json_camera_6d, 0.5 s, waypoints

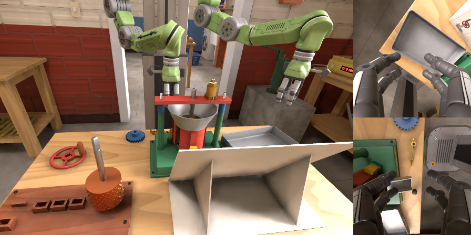R -28 -70 752, -5 87 50, -14 -50 86, 56, tips 19 -36 147, 18 36 147, -18 36 147, -18 -37 147. L 429 -72 702, -5 86 51, -67 35 -66, 43, tips 18 30 147, 18 -29 146, -18 -29 146, -18 29 147. Base. Camera 490, 5 -86 -50
{"right": {"position": [-0.028, -0.070, 0.752], "rotation": [-0.990, 0.028, -0.140, -0.135, -0.500, 0.855], "gripper": 0.056, "thumb": [0.019, -0.036, 0.147], "index": [0.018, 0.036, 0.147], "middle": [-0.018, 0.036, 0.147], "ring": [-0.018, -0.037, 0.147]}, "left": {"position": [0.429, -0.072, 0.702], "rotation": [0.740, 0.373, -0.559, -0.671, 0.346, -0.656], "gripper": 0.043, "thumb": [0.018, 0.030, 0.147], "index": [0.018, -0.029, 0.146], "middle": [-0.018, -0.029, 0.146], "ring": [-0.018, 0.029, 0.147]}, "base": [0.000, 0.000, 0.000]}

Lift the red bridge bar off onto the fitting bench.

{"right": {"position": [0.008, -0.157, 0.683], "rotation": [-0.989, 0.025, -0.143, -0.136, -0.507, 0.851], "gripper": 0.056, "thumb": [0.019, -0.036, 0.147], "index": [0.018, 0.036, 0.147], "middle": [-0.018, 0.036, 0.147], "ring": [-0.018, -0.036, 0.146]}, "left": {"position": [0.429, -0.072, 0.701], "rotation": [0.740, 0.373, -0.560, -0.671, 0.347, -0.656], "gripper": 0.042, "thumb": [0.018, 0.029, 0.147], "index": [0.018, -0.029, 0.146], "middle": [-0.018, -0.029, 0.146], "ring": [-0.018, 0.029, 0.147]}, "base": [0.000, 0.000, 0.000]}
